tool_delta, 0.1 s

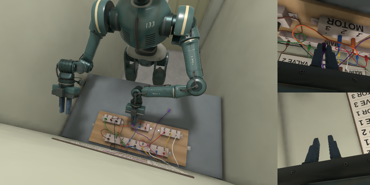R -388 582 194, -19 57 -80, 97 0 -24, 22. L -84 822 186, -17 73 -66, 97 0 -25, 10. Base. Camera 906, -6 90 43, 100 6 0

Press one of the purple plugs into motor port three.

R500500500 L500501500500500500490 B500500500
